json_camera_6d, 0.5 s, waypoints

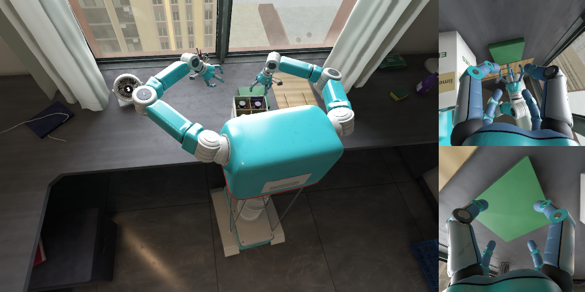R 234 -331 1438, -19 46 87, -94 19 -30, 96, tips 0 -56 123, 54 0 123, 0 53 123, -54 0 123. L -7 -351 1286, 58 14 80, -65 -51 56, 56, tips 0 35 123, 35 0 124, 0 -35 123, -35 0 123. Base. Camera 1930, 4 -50 -87
{"right": {"position": [0.234, -0.331, 1.438], "rotation": [0.300, 0.866, -0.399, -0.936, 0.186, -0.300], "gripper": 0.096, "thumb": [0.000, -0.056, 0.123], "index": [0.054, 0.000, 0.123], "middle": [0.000, 0.053, 0.123], "ring": [-0.054, 0.000, 0.123]}, "left": {"position": [-0.007, -0.351, 1.286], "rotation": [-0.486, 0.850, 0.204, -0.651, -0.508, 0.564], "gripper": 0.056, "thumb": [0.000, 0.035, 0.123], "index": [0.035, 0.000, 0.124], "middle": [0.000, -0.035, 0.123], "ring": [-0.035, 0.000, 0.123]}, "base": [0.000, 0.000, 0.000]}

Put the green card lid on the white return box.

{"right": {"position": [0.274, -0.336, 1.431], "rotation": [0.511, 0.848, -0.138, -0.748, 0.360, -0.557], "gripper": 0.066, "thumb": [0.000, -0.042, 0.123], "index": [0.038, 0.000, 0.123], "middle": [0.000, 0.037, 0.123], "ring": [-0.039, 0.000, 0.123]}, "left": {"position": [0.050, -0.338, 1.350], "rotation": [-0.493, 0.845, 0.207, -0.649, -0.516, 0.558], "gripper": 0.056, "thumb": [0.000, 0.035, 0.123], "index": [0.035, 0.000, 0.123], "middle": [0.000, -0.035, 0.123], "ring": [-0.035, 0.000, 0.123]}, "base": [0.000, 0.000, 0.000]}
